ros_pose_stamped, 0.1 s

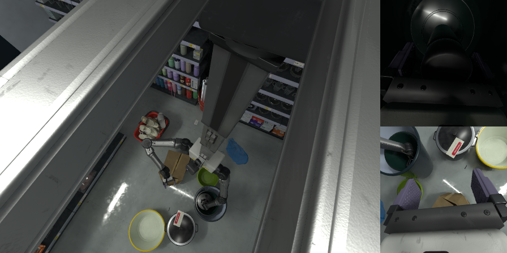R 434 -123 749, 39 63 -67, 85 -53 0, 94. L 336 312 167, -21 -8 -97, -34 94 0, 94. Base. Camera 378 86 2518, -30 -23 -92, -61 79 0
right_pose: {position: {x: 0.4342, y: -0.1232, z: 0.7489}, orientation: {x: -0.799, y: -0.441, z: -0.356, w: 0.200}}
right_gripper: {position: 0.0940}
left_pose: {position: {x: 0.3363, y: 0.3120, z: 0.1672}, orientation: {x: 0.173, y: -0.978, z: 0.021, w: 0.113}}
left_gripper: {position: 0.0940}
base: {forward: 0.0000, left: 0.0000, turn_left: 0.000}

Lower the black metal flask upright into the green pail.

right_pose: {position: {x: 0.4339, y: -0.1232, z: 0.7489}, orientation: {x: -0.799, y: -0.441, z: -0.356, w: 0.200}}
left_pose: {position: {x: 0.3356, y: 0.3121, z: 0.1687}, orientation: {x: 0.172, y: -0.978, z: 0.021, w: 0.113}}
